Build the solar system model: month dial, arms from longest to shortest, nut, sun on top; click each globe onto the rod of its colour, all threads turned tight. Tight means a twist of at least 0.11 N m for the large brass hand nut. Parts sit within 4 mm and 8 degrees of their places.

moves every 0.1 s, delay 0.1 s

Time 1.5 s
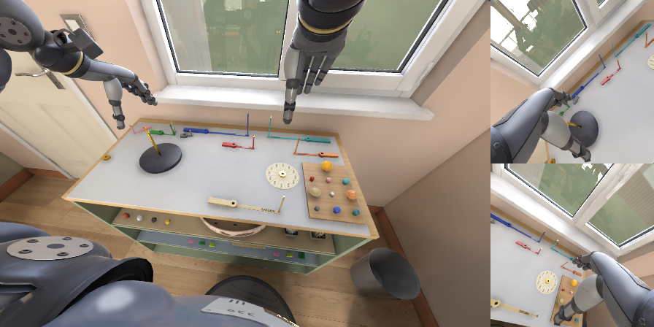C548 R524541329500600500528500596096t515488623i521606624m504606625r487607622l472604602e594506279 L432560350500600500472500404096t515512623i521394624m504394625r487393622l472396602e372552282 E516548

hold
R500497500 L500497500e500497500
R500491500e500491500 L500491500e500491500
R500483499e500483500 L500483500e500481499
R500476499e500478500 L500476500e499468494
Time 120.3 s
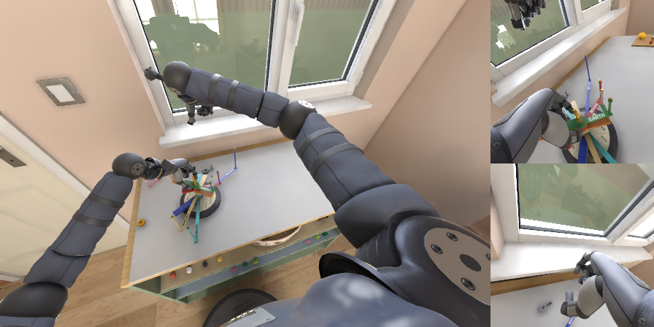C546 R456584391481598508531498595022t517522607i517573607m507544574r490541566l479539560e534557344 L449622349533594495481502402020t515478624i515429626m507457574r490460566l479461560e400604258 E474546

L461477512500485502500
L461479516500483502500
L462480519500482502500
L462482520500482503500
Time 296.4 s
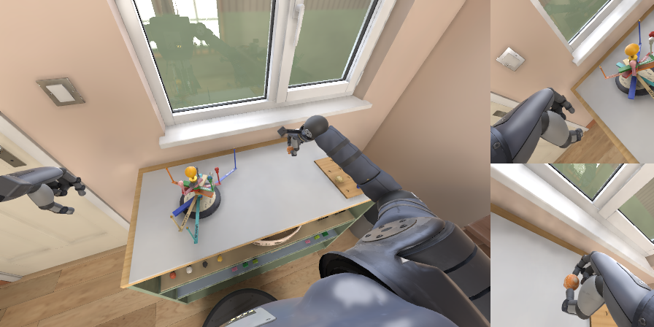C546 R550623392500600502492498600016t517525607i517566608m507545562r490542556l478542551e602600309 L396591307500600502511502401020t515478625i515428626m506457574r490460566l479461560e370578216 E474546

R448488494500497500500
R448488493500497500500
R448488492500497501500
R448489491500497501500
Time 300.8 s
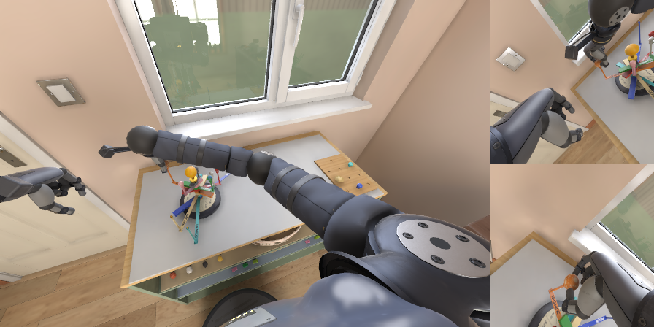C546 R428613359500600502469498595016t517525607i517567608m507545562r490543556l478542551e514586330 L396591307500600502511502401020t515478625i515428626m506457574r490460566l479461560e370578216 E474546

Rt500496500i500502500
hold
R500499500t499500500i500502500m500500501r500500501l500500501
R500493500t500501499i500501499m500499505r500500503l500498503
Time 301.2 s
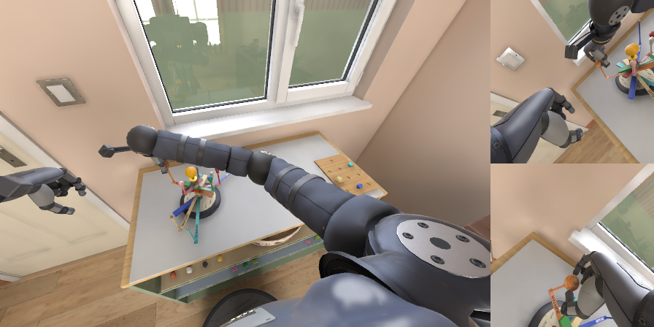C546 R428613359500600502469498595021t517521607i517570608m507545562r490542556l478542551e515586330 L396591307500600502511502401020t515478625i515428626m506457574r490460566l479461560e371578216 E474546

R500488499t500505499i500495499m500498512r500498510l501497509
R500488499t501505500
R500491500
Rt501503500i501495500
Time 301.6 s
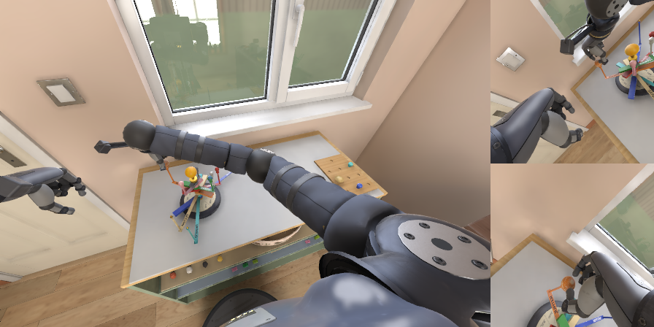C546 R428608358499600502469498595013t517526607i517565608m507543574r490540566l479539559e514584331 L396591307500600502511502401020t515478625i515428626m506457574r490460566l479461560e370578216 E474546

hold
R501500500t500502499i500495500
Rt500503500i500495500
Rt500503500i501495500
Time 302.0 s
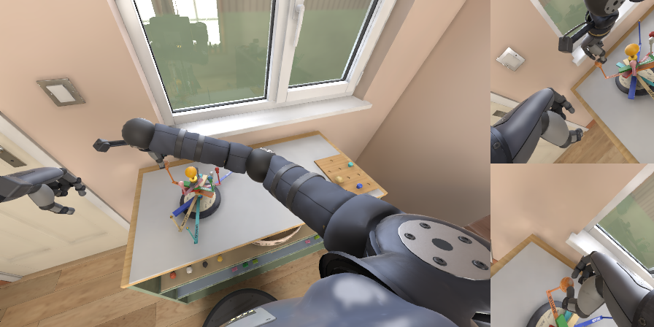C546 R428608358500600502469498595008t518529606i518561608m507543574r490540566l479539560e514584331 L396591307500600502511502401020t515478625i515428626m506457574r490460566l479461560e370578216 E474546

R500500500t500504500i501495500
Rt500504500i501495500
Rt500504500i500495500
Rt500504500i500496500
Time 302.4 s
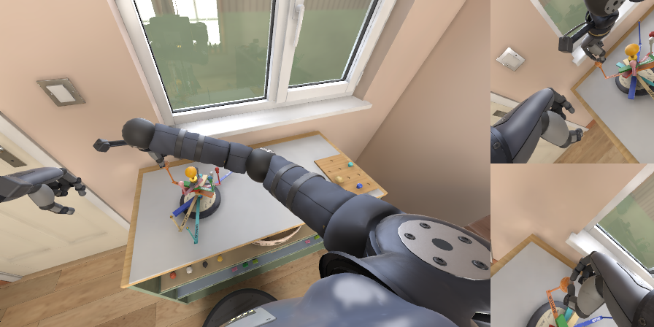C546 R428608358500600502469498595000t518533606i519554608m507543574r490540566l479539560e514584331 L396591307500600502511502401020t515478625i515428626m506457574r490460566l479461560e370578216 E474546

Rt500504500i500497500
R499503500t500504500
R496507501t500503500
R495511502t500504500
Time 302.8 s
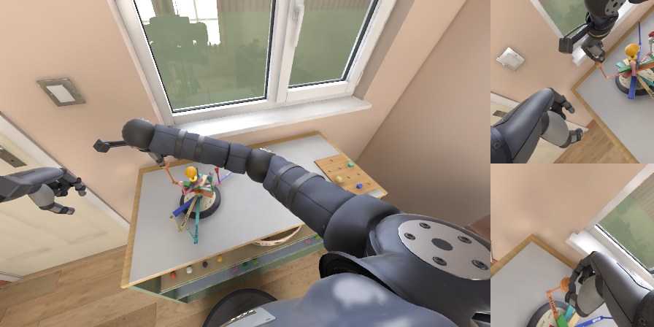C546 R428609359499600502469498595000t518538607i519551608m507543574r490540566l479539560e514584331 L396591307500600502511502401020t515478625i515428626m506457574r490460566l479461560e370578216 E474546

R496513501t500505500
R498516501t500501499i500498499
R499519501t502511493i503488493m500500498r500501498l500500498
R500519501t503519487i504480486m500500497r500500497l500500497
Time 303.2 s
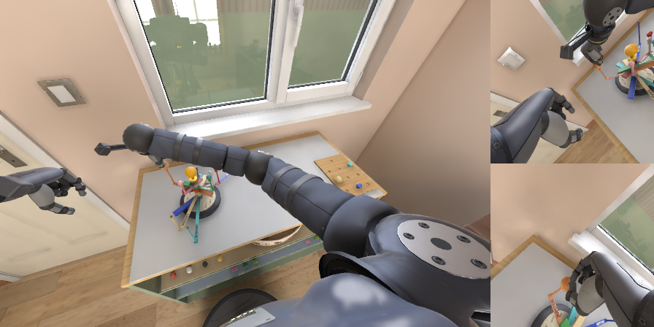C546 R425611360498600503469497595000t518540605i519552607m507543574r490540566l479539560e512585331 L396591308500600502511502401020t515478625i515428626m506457574r490460566l479461560e370579216 E474546

Rt504524483i505477482m500500497
R502510501t504523484i505478484m500500497r500500497l501500497
R504501500e502497503
R506493500t503519488i504483488e503494505
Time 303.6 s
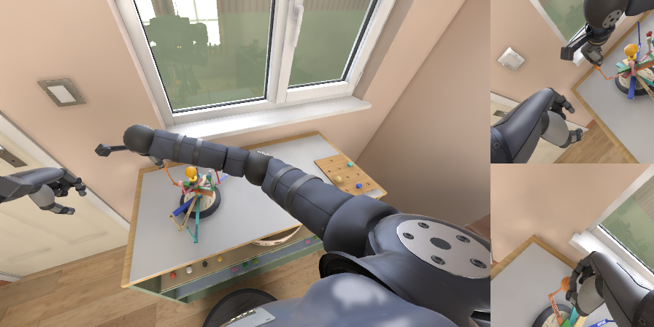C546 R426611359499600503469497595000t518541605i520550606m507544570r490540562l479539556e513585330 L396591307500600502511502401020t515478625i515428626m506457574r490460566l479461560e370578216 E474546

R507488499t501506497i501497496m500500502r500500502l500500501
R506489498t500492500i498511500m500499503l500500503
R503493498t500488501i498515501
R501498499m499500503r500500502l500500503
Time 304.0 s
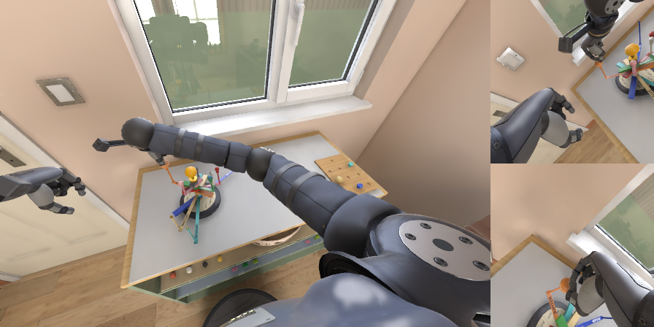C546 R428607358499600502469498595001t518535605i519559606m507543573r491540564l479539558e514583331 L396591307500600502511502401020t515478625i515428626m506457574r490460566l479461560e370578216 E474546

hold
Rr500500502
hold
hold
R501500500
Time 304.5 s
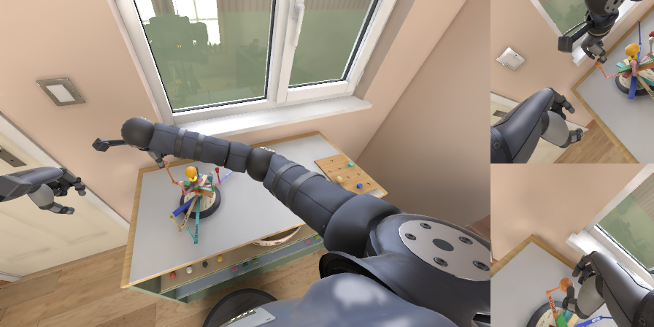C546 R428607358500600502469498595011t518529606i518565608m506543575r491540566l479539560e514583331 L396591307500600502511502401020t515478625i515428626m506457574r490460566l479461560e370578216 E474546

hold
hold
R507493503
R516486506
R531488512500499500500
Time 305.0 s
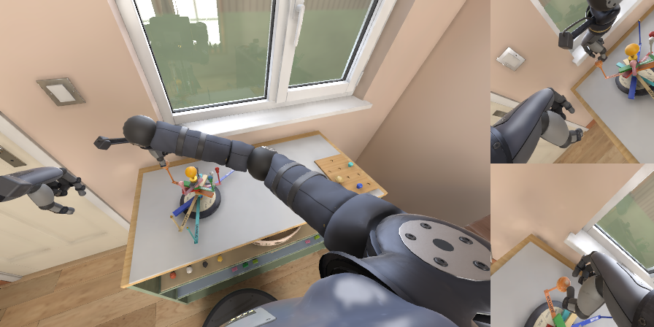C546 R430605359500600502470498595011t518529606i518565608m506543575r491540566l479539560e515583332 L397591307500600502511502401020t515478625i515428626m506457574r490460566l479461560e371578216 E474546

R544495517500498500500t499496500i499504500
R551501520500496500500t498488501i498512500e550507514
R552505521500493500500t498488501i498512500
R552508521500491500500
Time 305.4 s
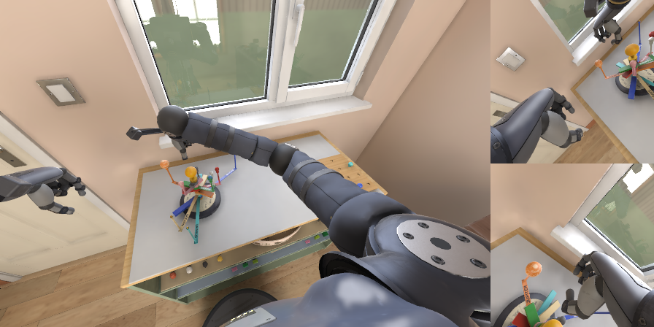C546 R449604367499600503465497594022t516521607i516573608m506543575r491540566l479539560e531585337 L396591307500600502511502401020t515478625i515428626m506457574r490460566l479461560e370578216 E474546

R552510519499489499500t500496500
R552510519499488499500
R552509519500488500500
R552510518500489500500e557498492
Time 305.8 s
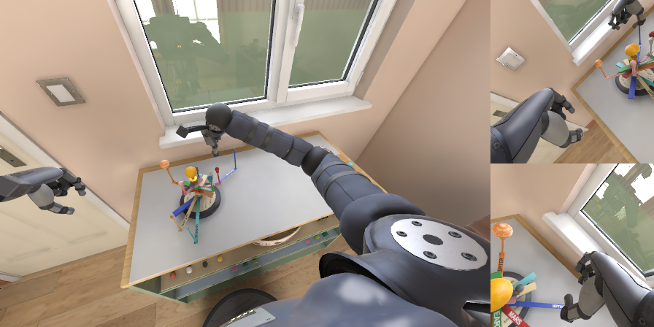C546 R474608376499600502448498585031t516515607i516578608m506543575r491540566l479539560e562588338 L396591307500600502511502401020t515478625i515428626m506457574r490460566l479461560e370578216 E474546

R552510517500489500500
R553510516500488500500
R553511515500488500500
R553510514499489500500
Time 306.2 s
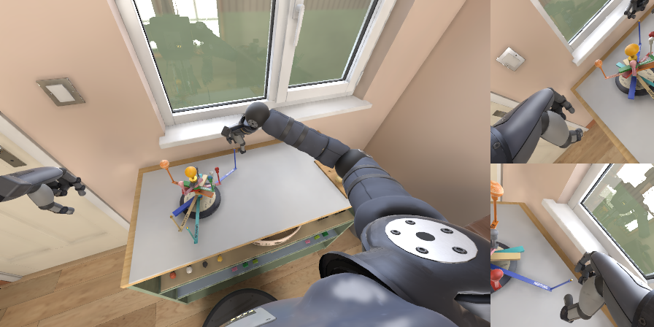C546 R494612383499600502436498576031t516515607i516578608m506543575r491540566l479539560e579587334 L396591307500600502511502401020t515478625i515428626m506457574r490460566l479461560e370578216 E474546

R553510514499489500500
R554511513500488500500
R554511512500488500500
R554511511500488500500
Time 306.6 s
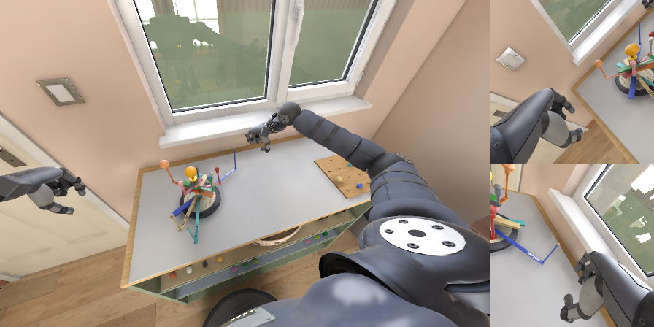C546 R520617389499600501422498563031t516515607i516578608m506543575r491540566l479539560e600581324 L396591307500600502511502401020t515478625i515428626m506457574r490460566l479461560e370578216 E474546

R554511510500488500500
R554511508500488500500
R554511506500488500500
R554512503500488500500
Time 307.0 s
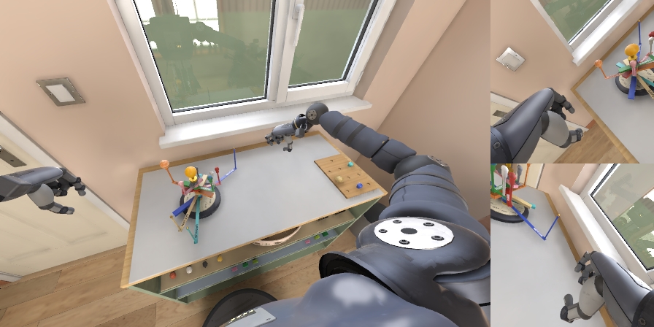C546 R541622393498600501413498550031t516515607i516578608m506543575r491540566l479539560e608578318 L396591307500600502511502401020t515478625i515428626m506457574r490460566l479461560e370578216 E474546

R554512500500488500500
R554512496500488499500
R554512493500488499500
R553511489500488500500e510489491
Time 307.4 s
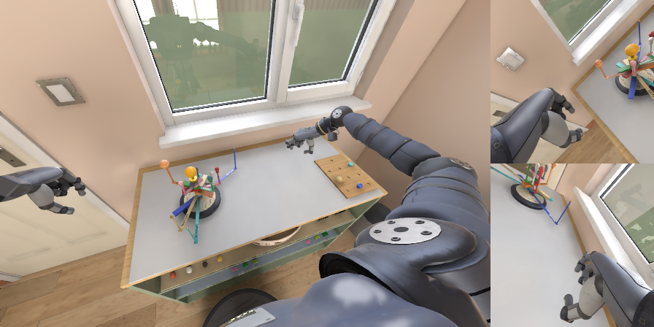C546 R564627392498600501406498534031t516515607i516578608m506543575r491540566l479539560e614574313 L396591307500600502511502401020t515478625i515428626m506457574r490460566l479461560e370578216 E474546

R552511485500488500500
R551512480500488499500
R550512477500489499500
R549514476499491500500
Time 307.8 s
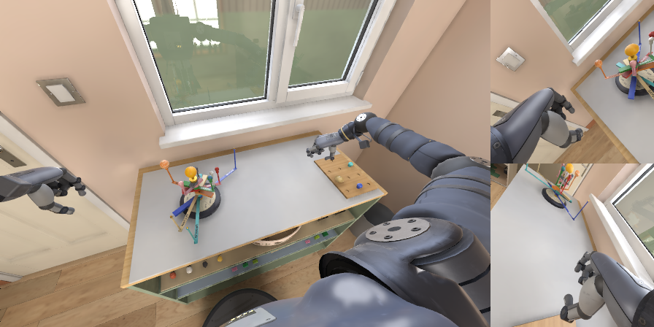C546 R590633384498600501401498515031t516515607i516578608m506543575r491540566l479539560e619568307 L396591307500600502511502401020t515478625i515428626m506457574r490460566l479461560e370578216 E474546

R547516477499493500500
R542520479
R536523482500498499500
R522523488
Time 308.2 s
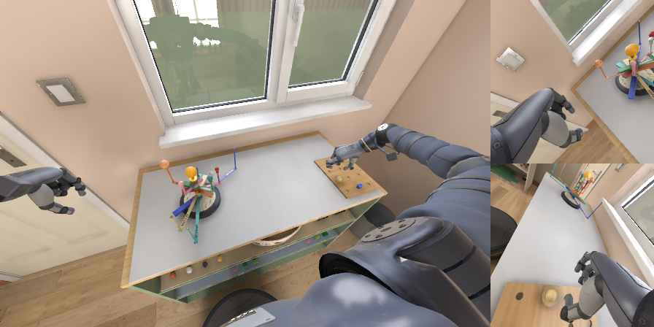C546 R608641375498600501400498509031t516515607i516578608m506543575r491540566l479539560e621567305 L396591307500600502511502401020t515478625i515428626m506457574r490460566l479461560e370578216 E474546

R509519495
R502511499
hold
hold
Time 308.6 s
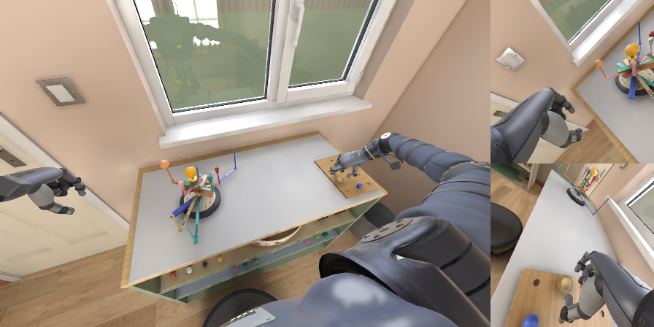C546 R611646374498600500400498508031t516515607i516578608m506543575r491540566l479539560e620570305 L396591307500600502511502401020t515478625i515428626m506457574r490460566l479461560e370578216 E474546

hold
hold
R499505500
R498511499
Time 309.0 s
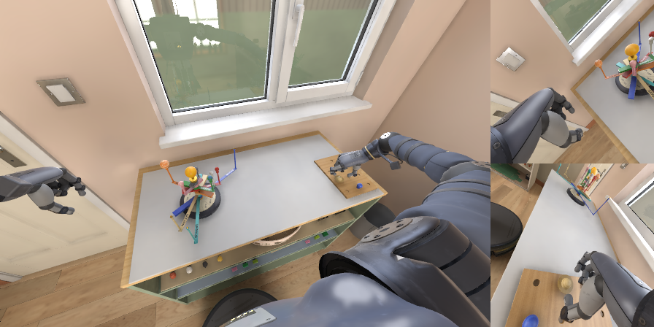C546 R610647374498600500400498508031t516515607i516578608m506543575r491540566l479539560e620570305 L396591307500600502511502401020t515478625i515428626m506457574r490460566l479461560e370578216 E474546

R498514499
R500512500
R500507500
hold
